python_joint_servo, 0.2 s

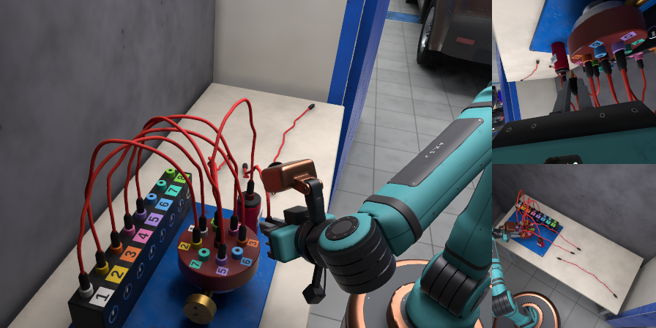R joints -45 -1 111 -58 88 112, 573 246 176, 49 -71 -50, 82 57 0, 14. Base. Camera 599 834 704, 4 -83 -56, -99 -10 7
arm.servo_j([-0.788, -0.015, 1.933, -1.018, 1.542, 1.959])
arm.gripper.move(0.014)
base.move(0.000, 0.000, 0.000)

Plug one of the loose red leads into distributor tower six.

arm.servo_j([-0.787, 0.062, 1.875, -1.070, 1.541, 1.971])
arm.gripper.move(0.000)
